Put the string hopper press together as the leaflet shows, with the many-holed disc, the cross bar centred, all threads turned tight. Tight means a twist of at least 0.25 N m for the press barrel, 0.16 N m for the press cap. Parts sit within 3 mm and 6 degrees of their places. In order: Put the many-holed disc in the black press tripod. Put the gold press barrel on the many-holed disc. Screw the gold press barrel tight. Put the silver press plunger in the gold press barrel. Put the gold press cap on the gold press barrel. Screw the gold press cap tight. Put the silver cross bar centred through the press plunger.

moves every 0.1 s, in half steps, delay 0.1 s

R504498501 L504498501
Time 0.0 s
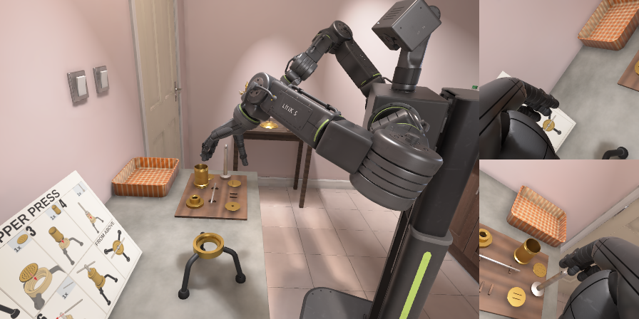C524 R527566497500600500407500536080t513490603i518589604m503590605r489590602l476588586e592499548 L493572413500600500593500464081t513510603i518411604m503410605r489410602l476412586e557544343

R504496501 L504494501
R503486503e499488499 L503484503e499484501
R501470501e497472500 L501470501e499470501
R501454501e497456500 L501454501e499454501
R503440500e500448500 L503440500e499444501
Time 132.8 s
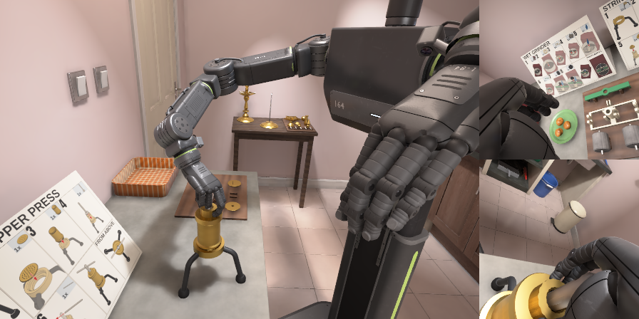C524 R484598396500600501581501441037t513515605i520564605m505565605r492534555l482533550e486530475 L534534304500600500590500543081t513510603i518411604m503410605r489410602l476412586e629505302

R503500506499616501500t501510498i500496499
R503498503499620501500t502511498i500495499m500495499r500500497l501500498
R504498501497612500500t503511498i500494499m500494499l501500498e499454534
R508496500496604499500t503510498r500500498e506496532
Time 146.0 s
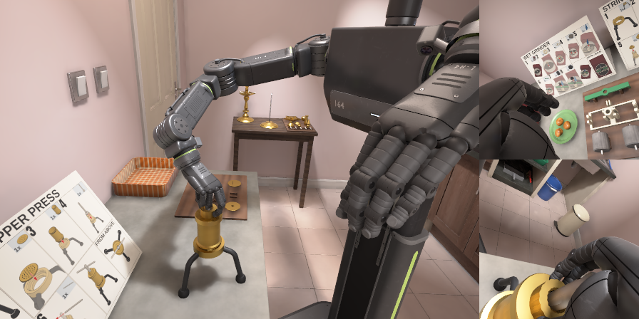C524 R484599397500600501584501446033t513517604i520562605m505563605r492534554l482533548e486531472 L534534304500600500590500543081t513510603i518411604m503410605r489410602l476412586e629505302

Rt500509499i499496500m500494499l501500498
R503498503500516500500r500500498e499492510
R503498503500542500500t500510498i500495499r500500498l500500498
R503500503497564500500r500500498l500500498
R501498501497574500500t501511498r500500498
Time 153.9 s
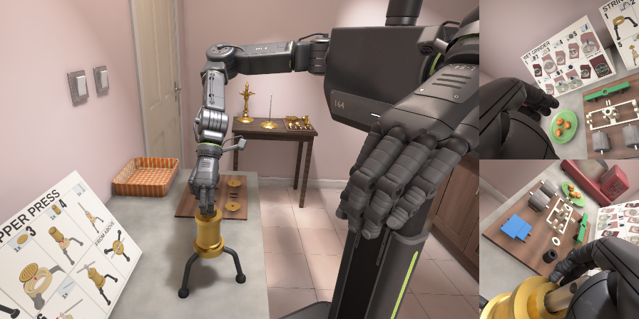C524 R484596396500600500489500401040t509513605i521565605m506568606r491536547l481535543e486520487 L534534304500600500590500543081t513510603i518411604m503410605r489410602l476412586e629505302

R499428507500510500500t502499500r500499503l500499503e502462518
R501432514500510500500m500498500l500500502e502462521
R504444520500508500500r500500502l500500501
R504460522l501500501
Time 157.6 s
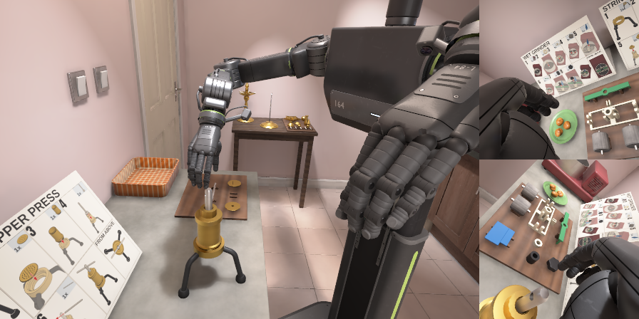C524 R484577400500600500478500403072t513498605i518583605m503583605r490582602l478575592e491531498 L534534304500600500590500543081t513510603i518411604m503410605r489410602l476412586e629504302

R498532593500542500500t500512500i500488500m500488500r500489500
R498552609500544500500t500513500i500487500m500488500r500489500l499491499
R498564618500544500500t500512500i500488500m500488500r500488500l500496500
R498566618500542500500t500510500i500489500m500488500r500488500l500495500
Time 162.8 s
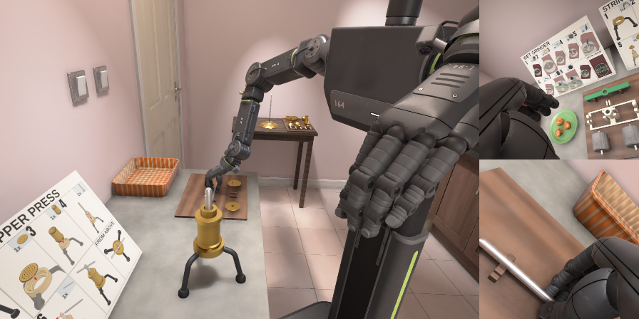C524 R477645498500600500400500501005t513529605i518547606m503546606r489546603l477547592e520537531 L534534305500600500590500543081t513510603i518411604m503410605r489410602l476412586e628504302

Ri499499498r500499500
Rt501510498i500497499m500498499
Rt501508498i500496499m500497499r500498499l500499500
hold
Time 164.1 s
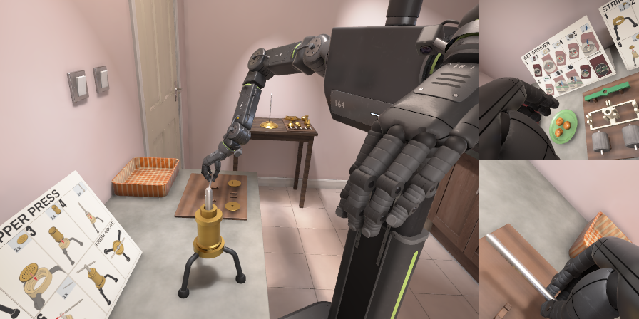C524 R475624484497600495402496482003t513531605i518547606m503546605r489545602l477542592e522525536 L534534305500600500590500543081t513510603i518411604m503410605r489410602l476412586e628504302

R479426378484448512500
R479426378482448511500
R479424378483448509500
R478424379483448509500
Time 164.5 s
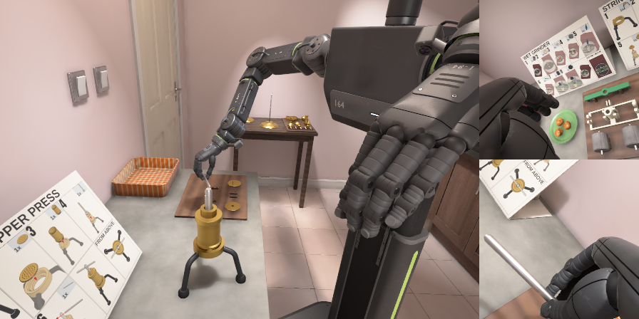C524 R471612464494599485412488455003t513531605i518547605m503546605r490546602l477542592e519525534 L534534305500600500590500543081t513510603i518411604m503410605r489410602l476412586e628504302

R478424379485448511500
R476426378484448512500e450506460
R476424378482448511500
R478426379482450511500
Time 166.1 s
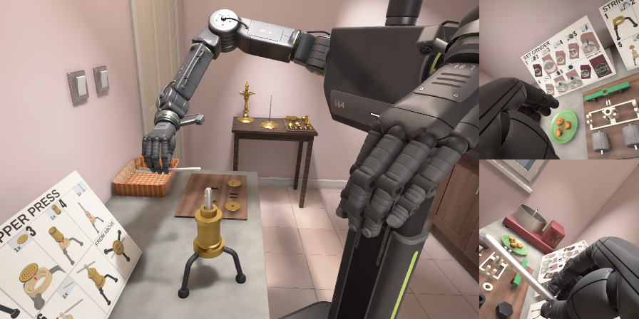C524 R457574393509588454500454411003t513531605i518547605m503547606r489546602l477542592e485503478 L534534305500600500590500543081t513510603i518411604m503410605r489410602l476412586e629504303

R494578459485446511500e495632408
R499574486488464508500e504616439
R503552500492480506500e507578463
Re505542483
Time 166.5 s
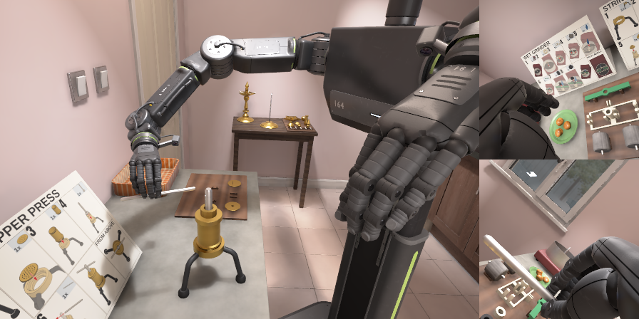C524 R456584385519585452528448419003t513531605i518547605m503547606r489546602l477542592e484518467 L534534304500600500590500543081t513510603i518411604m503410605r489410602l476412586e629504303

hold
hold
R500498503500500500500
hold
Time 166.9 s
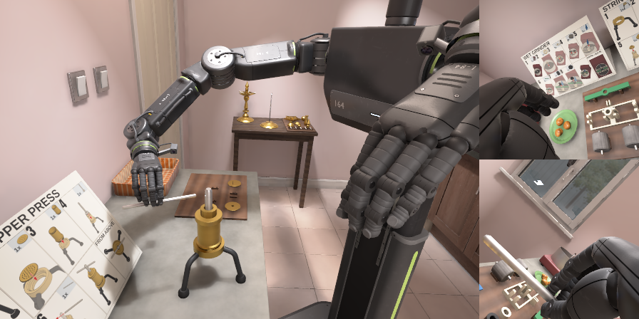C524 R456587385519585451532447421003t513531605i518547605m503546606r489546602l477542592e485523465 L534534304500600500590500543081t513510603i518411604m503410605r489410602l476412586e629504303

hold
R503498503
R503498503
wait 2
R502498504
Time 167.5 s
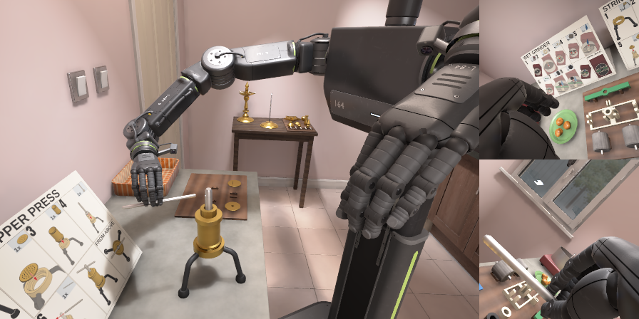C524 R456587385519585451532447421003t513531605i518547605m503546606r489546602l477542592e485523465 L534534304500600500590500543081t513510603i518411604m503410605r489410602l476412586e629504303

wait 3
R513498507497494503500
R525500512497490506500e499504516
R529500513496488507500e501508525
R525500512497490506500
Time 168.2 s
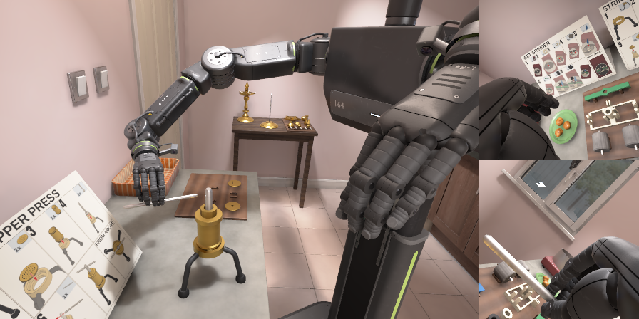C524 R458588386519585451534447422003t513531605i518547605m503547606r489546602l477542592e485523466 L534534304500600500590500543081t513510603i518411604m503410605r489410602l476412586e629504303

R516498509
hold
hold
hold
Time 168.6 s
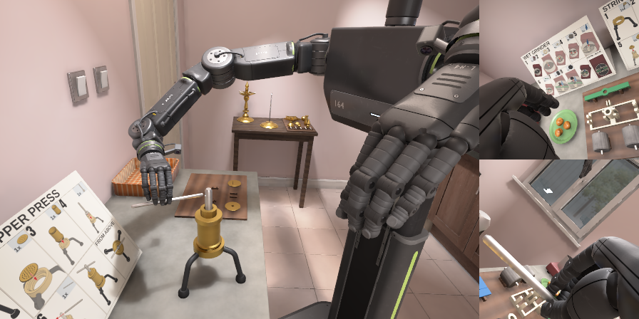C524 R460588387519585451539447425003t513531605i518547605m503546606r489546602l477542592e485524469 L534534304500600500590500543081t513510603i518411604m503410605r489410602l476412586e629504303

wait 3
R506498505
R509498505
R510498507
R510498507
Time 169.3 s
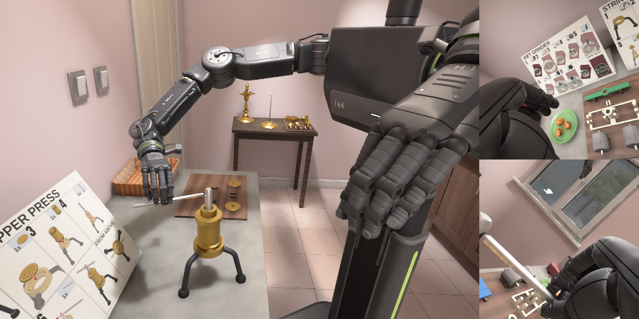C524 R461588387520585451539447425003t513531605i518547605m503546606r489546602l477542592e485523470 L534534304500600500590500543081t513510603i518411604m503410605r489410602l476412586e629504303

R512498508
R512498508
hold
hold
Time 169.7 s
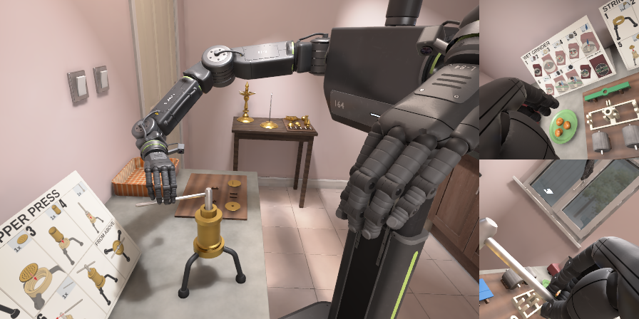C524 R463588388519585451539447425003t513531605i518547605m503546606r489546602l477542592e485523472 L534534304500600500590500543081t513510603i518411604m503410605r489410602l476412586e629504303

R503498503
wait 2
R513498507
R523498510
R540498518
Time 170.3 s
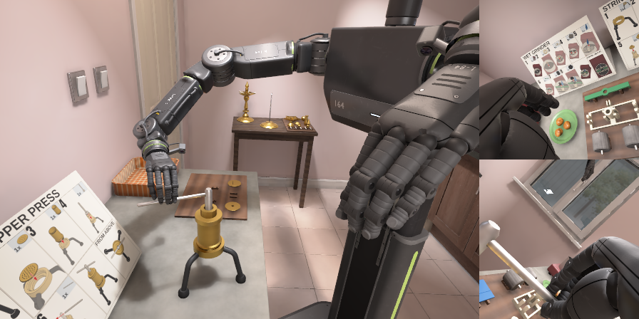C524 R464588388520585451539447425003t513531605i518547605m503546606r489546602l477542592e485522473 L534534304500600500590500543081t513510603i518411604m503410605r489410602l476412586e629504303

R549498523
R555498526
R552498523
R540498518
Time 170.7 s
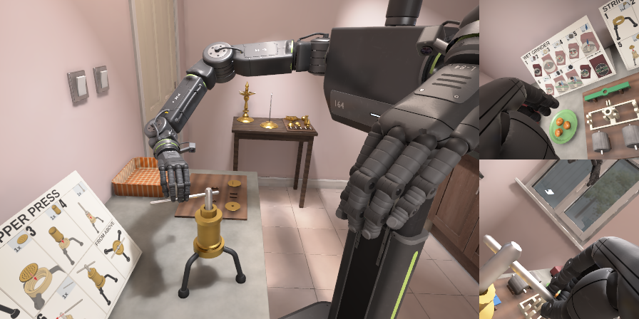C524 R470588391519585451539447424003t513531605i518547605m503546606r489546602l477542592e485520479 L534534304500600500590500543081t513510603i518411604m503410605r489410602l476412586e629504303

R526498513t500507498i499496499
Rt500502500i500499500m500499500
R507500504t500499500i500501500m500501500r500501500
Rt500499500m500502500r500502500l500502500
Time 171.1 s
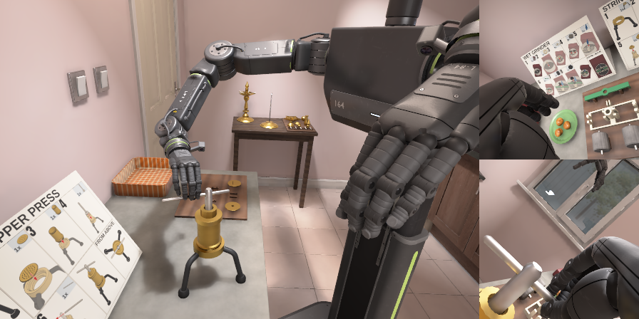C524 R476588393519585450539447425004t513530605i518547606m503547606r489546602l477542592e485519483 L534534304500600500590500543081t513510603i518411604m503410605r489410602l476412586e629504303

Rt500498500i500502500m500502500r500503500l500503500
Rt500498500i500503500m500503500r500503500l500504500
Rt500494499i500506500m500505500r500506500l499507500
Rt500496499i500504500l500510500
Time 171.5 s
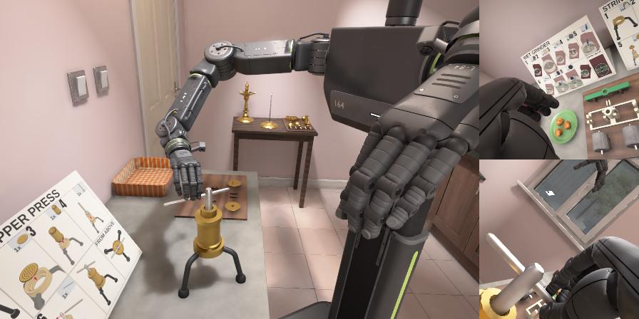C524 R476588393520585451539447425009t513528606i518550606m503549606r489549602l477545592e485520483 L534534304500600500590500543081t513510603i518411604m503410605r489410602l476412586e629504303

R500498503t500498499
Rl500506500
R497498500t500499500i500501500m500502500r501502500l500504500
R480502492501502496500i500502500
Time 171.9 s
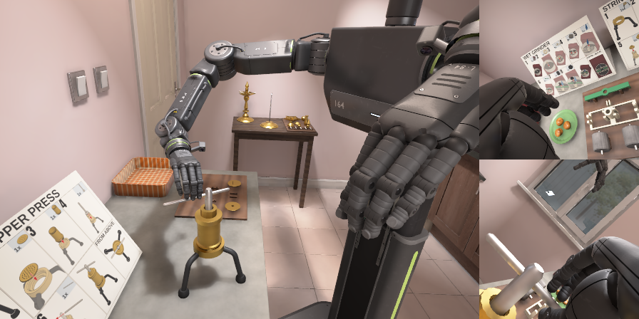C524 R476588393520585451539447425016t513525605i518553606m503553606r489554602l476555592e485520483 L534534304500600500590500543081t513510603i518411604m503410605r489410602l476412586e629504303

R460508482504502493500
R447508478
R450506478
R465502487
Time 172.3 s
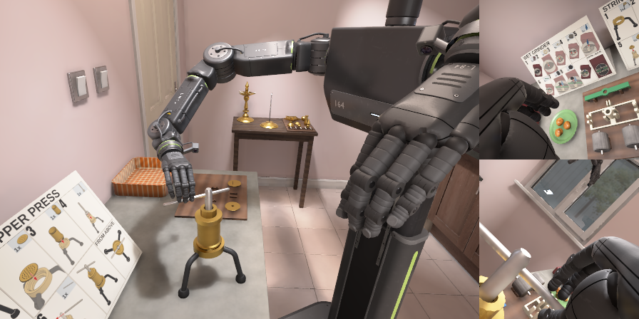C524 R471589391522585452537447424019t513524605i518555606m503555606r490555602l476557592e485521478 L534534305500600500590500543081t513510603i518411604m503410605r489410602l476412586e629504303

hold
R497498500
Rt500504500i500496500m500496500r500497500l500497500
Rt500506500i500494500m500494500r500495500l500495500
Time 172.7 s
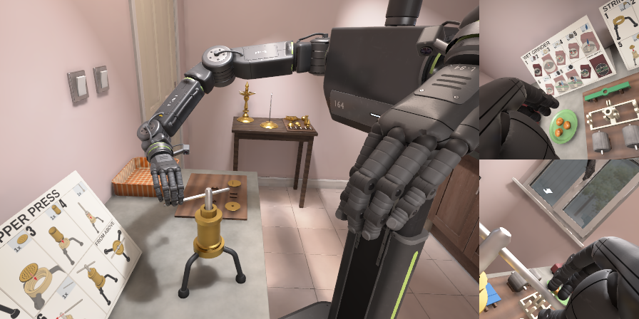C524 R466589389522585452537447423019t513524605i518555606m503555606r490555602l476557592e485523474 L534534304500600500590500543081t513510603i518411604m503410605r489410602l476412586e629504303

Rt500506500i500494500m500494500r500495500l500495500
Rt500506500i500493500m500494500r500494500l501494500
Rt500505500i500493500m500494500r500494500l501494500
Ri500493500m500494500r500494500l500494500
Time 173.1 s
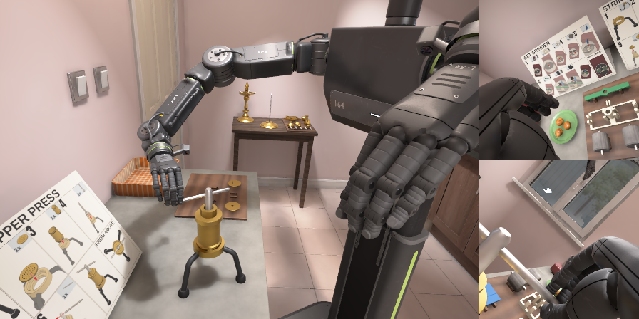C524 R466589389522585452537447423005t513530605i518548606m503548606r490549603l477550592e485523474 L534534304500600500590500543081t513510603i518411604m503410605r489410602l476412586e629504303

Rt500504498i499497498m500498498r500493500l500493500
Rt500508497i499496498
Rr500498499
R510494507r500498499
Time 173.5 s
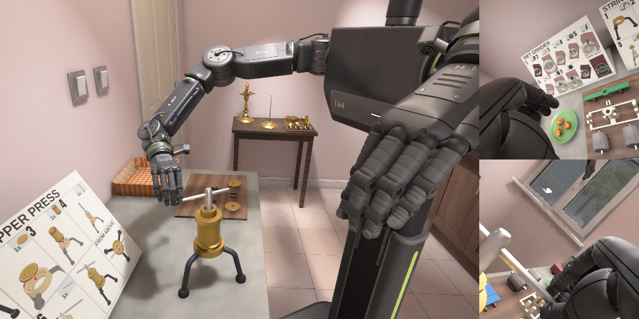C524 R466589389522585452537447423004t513529605i518546606m503546605r489544603l477543592e485523474 L534534304500600500590500543081t513510603i518411604m503410605r489410602l476412586e629504303

R519490512499502499500m500499500r500497499
R530488517
R538492518500504500500
R532494516
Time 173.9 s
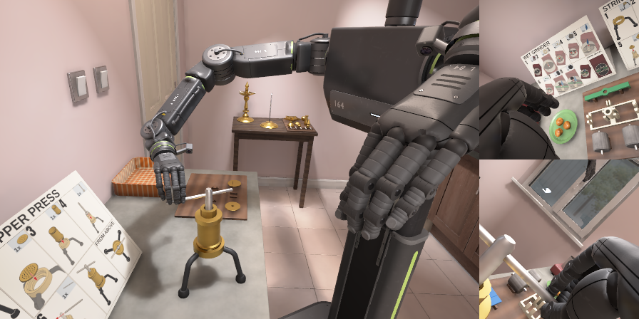C524 R468588390522585451536447423004t512530605i518546606m503546605r489544603l477542592e485522477 L534534304500600500590500543081t513510603i518411604m503410605r489410602l476412586e629504303

R522498512
hold
Rt501506498i500498499m501500500
Rt500502500i500499500m501500500r500499500
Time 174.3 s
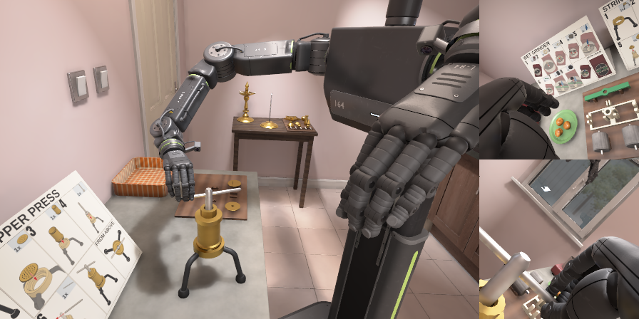C524 R472588392521585451535447423004t512530605i518546606m503546605r489544603l477542592e485520481 L534534305500600500590500543081t513510603i518411604m503410605r489410602l476412586e629504303

R503498503t500499500i500501500m500501500r500501500l500501500
Rt500499500i500501500m499502500r500502500l500502500
R503498503t500498500i500502500m499503500r500503500l500503500
Rt500498500i500503500m500503500r500503500l500503500
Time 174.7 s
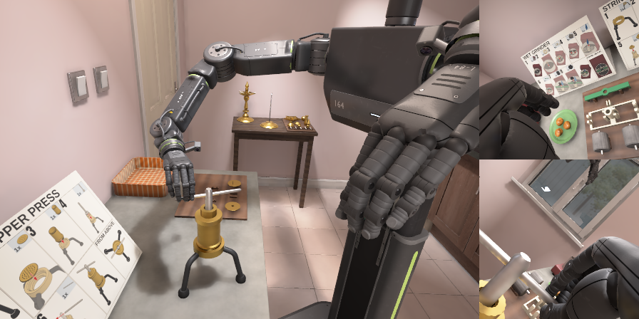C524 R472588392521585452535447423006t512528605i518547606m503547605r489545604l477543592e485520481 L534534304500600500590500543081t513510603i518411604m503410605r489410602l476412586e629504303

Rt500495500i500507500m500506500r500507499l500506500
Rt500497499r501508499l500508500
Rt500499499i500504499
Rl500507500
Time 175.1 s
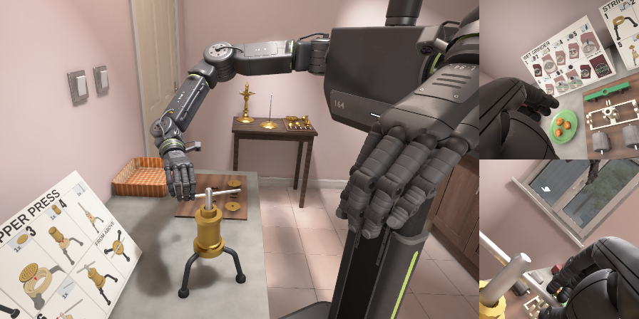C524 R472588392521585452535447423016t512524605i518553606m503552605r489551603l477549592e485520481 L534534304500600500590500543081t513510603i518411604m503410605r489410602l476412586e629504303

R502494504t500499500i500501500m500502500r500502500l500506500
R496476516t500495500i500505500m500505500r500505500l500508500
R490456534
R489444566499502499500
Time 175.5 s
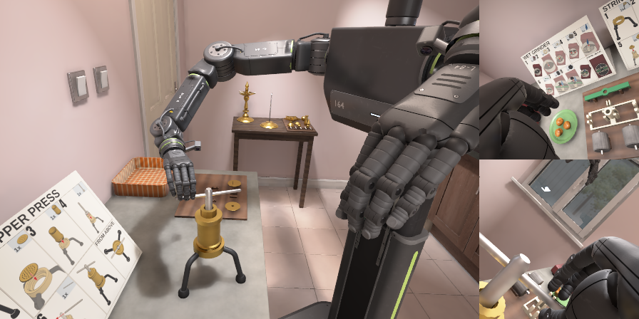C524 R472587393521585452535447423019t512523604i518555605m503555605r490556603l477557592e485520482 L534534304500600500590500543081t513510603i518411604m503410605r489410602l476412586e629504303

R490444597499504499500i500501500e521466590
R495452618499506499500e532482608
R498462629e539490609
R500470627501504499500e546494604
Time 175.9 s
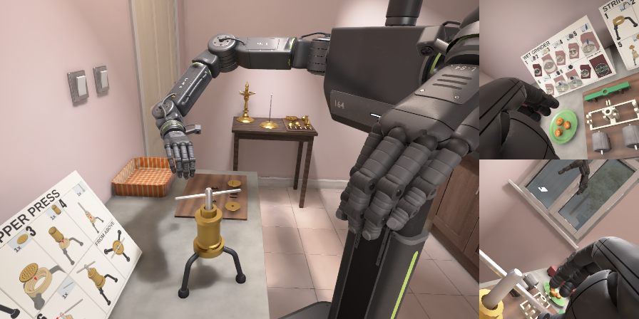C524 R470577408520585450533447422026t512520604i518559605m503559605r490559603l477561592e490514500 L534534304500600500590500543081t513510603i518411604m503410605r489410602l476412586e629504303

R499476619501504499500e546498591
R501482599e541500573
R502486578500502500500
R502490548
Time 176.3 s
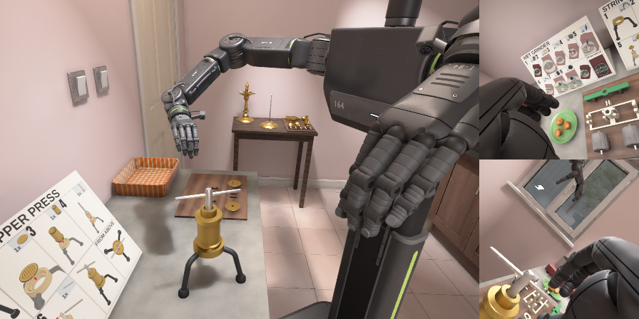C524 R470574425518585450531447421026t512520604i518559605m503559605r490559603l477561592e496513512 L534534305500600500590500543081t513510603i518411604m503410605r489410602l476412586e629504303

R501494525
hold
hold
hold
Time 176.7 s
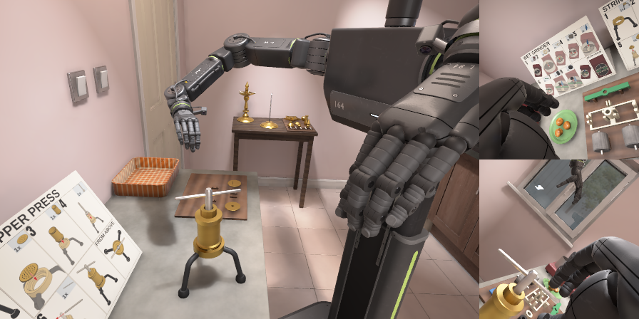C524 R470572431518585450531447421026t512520604i518559605m503559605r490559603l477561592e499513516 L534534305500600500590500543081t513510603i518411604m503410605r489410602l476412586e629504303

hold
hold
hold
hold
